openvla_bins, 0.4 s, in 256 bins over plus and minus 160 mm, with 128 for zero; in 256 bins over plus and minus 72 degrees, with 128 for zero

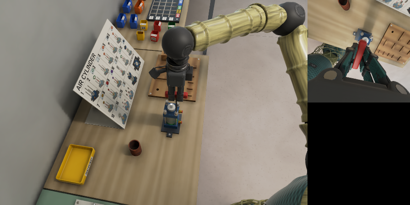R 79 -30 818, 6 57 82, 14 -82 55, 17. Base. Camera 921, -7 -56 -83

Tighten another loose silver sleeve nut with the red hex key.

129 127 129 134 174 195 0 128 128 128
